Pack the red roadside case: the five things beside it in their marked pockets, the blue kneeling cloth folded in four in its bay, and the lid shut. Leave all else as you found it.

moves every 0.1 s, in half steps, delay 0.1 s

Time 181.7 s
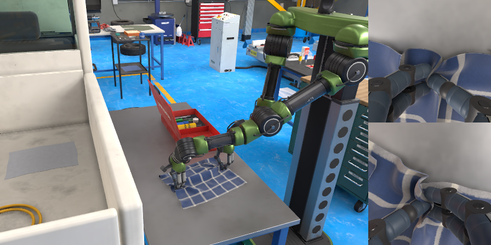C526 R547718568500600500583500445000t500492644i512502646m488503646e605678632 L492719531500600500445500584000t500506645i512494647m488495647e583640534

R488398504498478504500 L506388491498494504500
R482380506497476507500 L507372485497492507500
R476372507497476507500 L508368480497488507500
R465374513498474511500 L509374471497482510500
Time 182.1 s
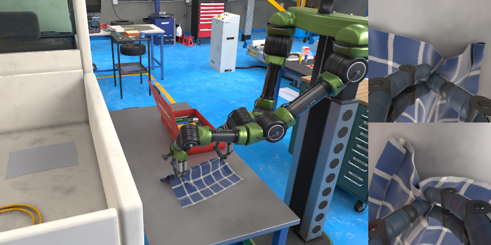C526 R545702568497600499589502455000t500492644i512502646m488503646e604677631 L493702529497600499443499582000t500506645i512494647m488495647e588647535

R453378517499472513500 L511378460498474511500
R439388521499468516500t500524486 L518386450498468514500
R429396524497466517500 L525394445499462516500
R423414523498464518500 L530412446497458517500
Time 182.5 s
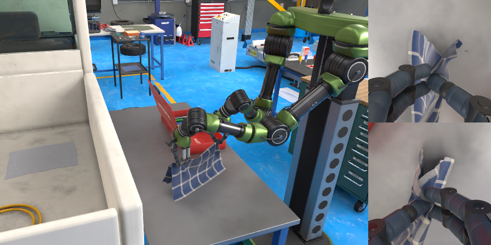C526 R537683571491600497595508470000t500492644i512502646m488503646e600676627 L494683522491600497432496573000t500506645i512494647m488495647e591651534

R418430519498464518500 L536432450500456517500
R413452516500466520500 L540452457501456519500
R409466511500468520500 L543466460503456518500
R409476506500468520500 L546476465503456518500
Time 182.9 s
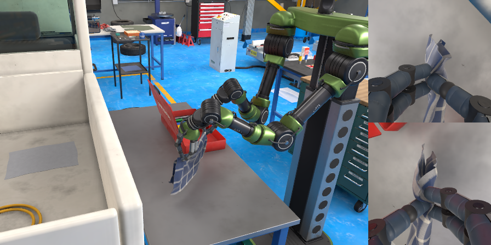C526 R523672574482598494598517489000t500492644i512502646m488503646e595674626 L499672514482598494417488555000t500506645i512494646m488495647e597656532

R409480504501470519500 L547480469503456518500
R410486498500470517500 L551486478504456517500
R411490492502472516500 L554490486507456517500
R414496486500474514500 L557496494509456516500
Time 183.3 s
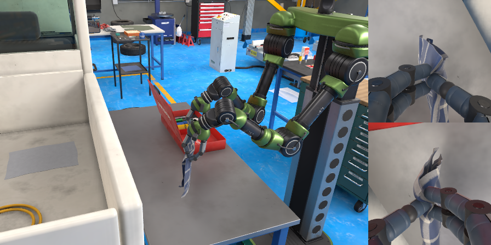C526 R508669573474596491596526505000t500492644i512502646m488503646e590673627 L507669509474596491408479533000t500506645i512494646m488495647e606663533

R418498485502478513500 L556498499508458514500
R432500484501482512500 L546498502505466511500
R450500489501486509500 L534498503504474509500
L521498502
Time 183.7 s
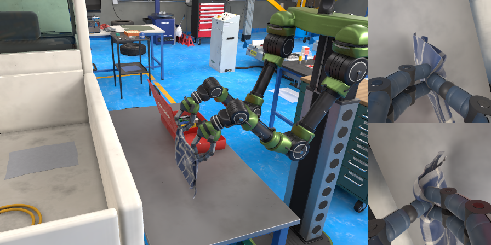C526 R495669571469595489593532517000t500492644i512502646m488503646e584670626 L515669508469594489405470511000t500506645i512494646m488495647e615669536

R489498498 L511500502501492502500
hold
hold
hold
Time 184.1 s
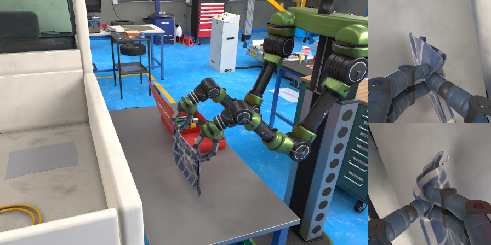C526 R492669570468594488592534520000t500492644i512502646m488503646e583670626 L516669509468594488405469506000t500506645i512494646m488495647e618671538

hold
hold
hold
hold
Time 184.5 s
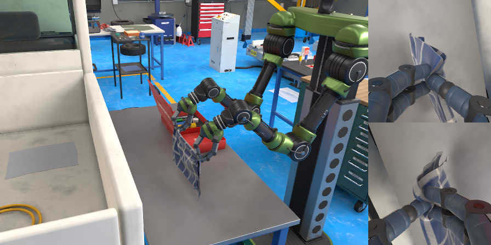C526 R492669570468594488592534520000t500492644i512502646m488503646e583670626 L516669509468594488405469506000t500506645i512494646m488495647e618671538

hold
hold
hold
R501498502
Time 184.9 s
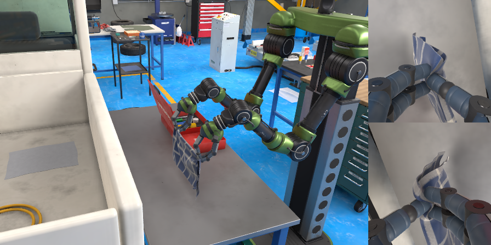C526 R492669570468594488592534520000t500492644i512502646m488503646e583670626 L516669508468594488405469506000t500506645i512494646m488495647e618671538

hold
hold
hold
hold
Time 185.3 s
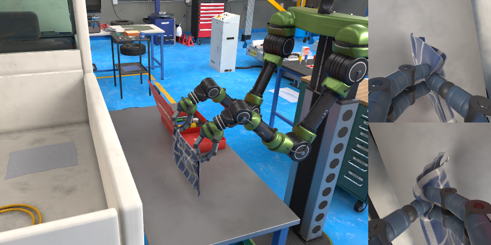C526 R492669570468594488592534520000t500492644i512502646m488503646e583670626 L516669508468594488405469506000t500506645i512494646m488495647e618671538

hold
hold
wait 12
R513436505 L513436505
R517398507 L517396507
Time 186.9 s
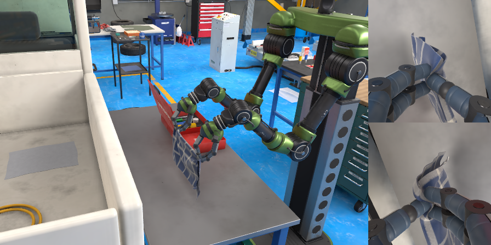C526 R492669570468594488592534520000t500492644i512502646m488503646e583670626 L516669508468594488405469506000t500506645i512494646m488495647e618671538

R497466500 L497466500
R477568492 L477566492
R492530499 L493530497
R520432508 L520432508
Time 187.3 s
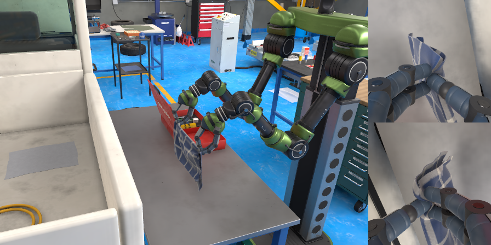C526 R492663570468594488592534520000t500492644i512502646m488503646e581668624 L516663508468594488405469506000t500506645i512494646m488495647e615669537

R511458505 L512460503
R488564497 L488564497
R488570497 L488570497
R507492503 L507492503
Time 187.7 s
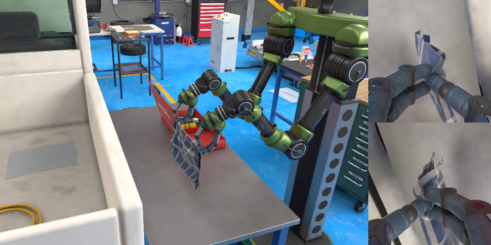C526 R492662570468594488592534520000t500492644i512502646m488503646e580668624 L516662508468594488405469506000t500506645i512494646m488495647e615669536

R515466507 L515468507
R511508505 L511508505
R504544502 L504544502
hold
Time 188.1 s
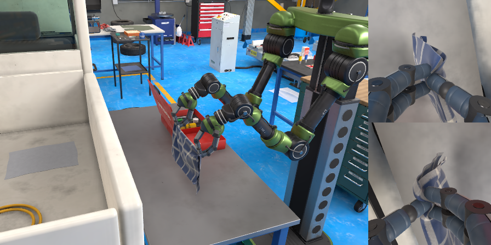C526 R493664570468594488592534520000t500492644i512502646m488503646e581669624 L517664509468594488405469506000t500506645i512494646m488495647e616670537

R498514501
L500504500
hold
hold
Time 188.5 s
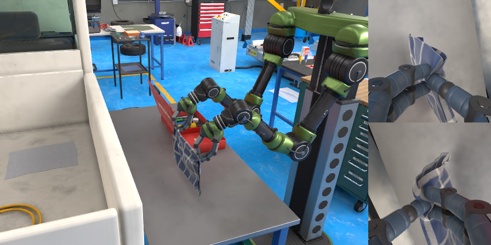C526 R492669570468594488592534520000t500492644i512502646m488503646e583670626 L516669509468594488405469506000t500506645i512494646m488495647e618671538

hold
hold
hold
hold
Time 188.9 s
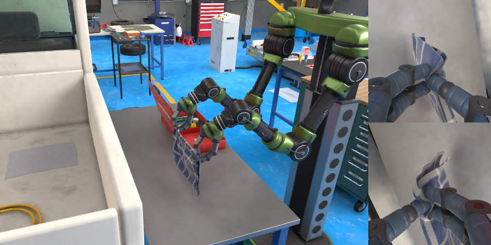C526 R492669570468594488592534520000t500492644i512502646m488503646e583670626 L516669508468594488405469506000t500506645i512494646m488495647e618671538

hold
hold
hold
hold
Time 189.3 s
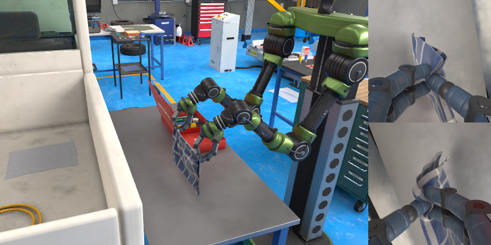C526 R492669570468594488592534520000t500492644i512502646m488503646e583670626 L516669508468594488405469506000t500506645i512494646m488495647e618671538

hold
R519512506500502500500 L519512506500502500500
R537528510497504500500 L537526510497506500500
R563550519497508500500 L564548521497510500500
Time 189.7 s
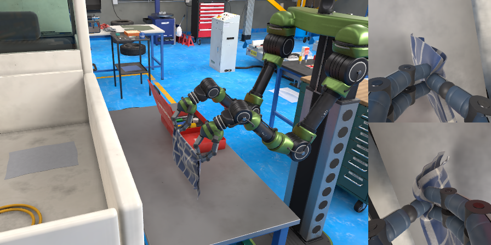C526 R493669570468594488592534520000t500492644i512502646m488503646e583670626 L516669509468594488405469506000t500506645i512494646m488495647e618671538

R583562527496510501500 L583560527496512501500
R598568533 L598568533496512501500
R605568540497506502500 L605568540496508501500
R606566545498504504500 L606566545497504502500
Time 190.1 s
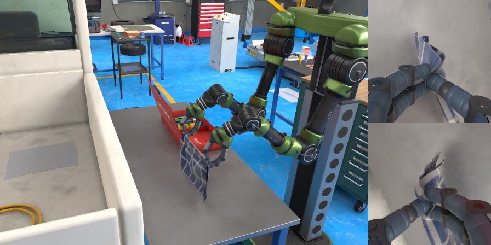C526 R504678574467594488593534515000t500492644i512502646m488503646e594676633 L528678512468594488406469512000t500506645i512494646m488495647e632677542

R607566546498504504500 L605566548498502501500
R603570544 L601570546500502497500
R599576542501502502500 L599574542503502490500
R596582542504504502500 L595580540504504485500
